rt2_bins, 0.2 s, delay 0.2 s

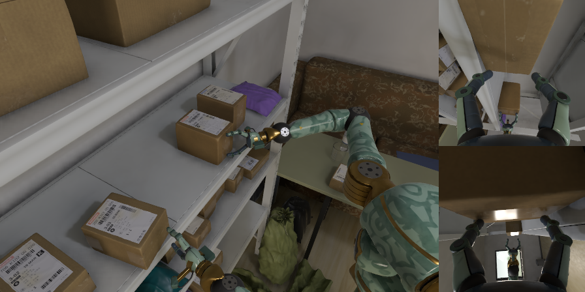R 326 -413 56, 100 5 -5, -5 0 -100, 69, tips 0 -40 96, 0 40 97. L 530 -130 54, 52 -85 -7, 6 -5 100, 47, tips 0 30 96, 0 -28 97. Camera 513 251 640, -17 -74 -65, -97 23 0

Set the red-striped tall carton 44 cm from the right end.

0 136 119 128 128 128 128 44 128 128 128 128 128 128 147 150 127 129 128 137 105 128 128 128 128 128 128
